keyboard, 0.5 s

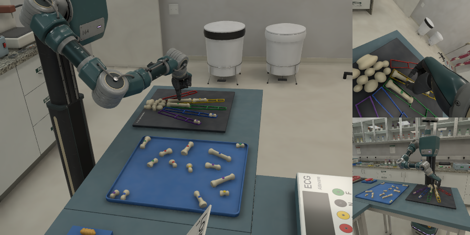R -26 640 1402, 4 100 1, 10 -1 99, 5, tips 16 33 124, 16 60 125, 7 45 63, -10 42 56, -22 42 50. Base. Camera 687, -3 47 88, 100 6 0

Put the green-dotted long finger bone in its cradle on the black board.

> a36 r10 s91 e31 j2 z2 thumb -1 -2 0 index 0 1 0 middle -1 -2 8 ring 0 -2 6 little 1 -3 8
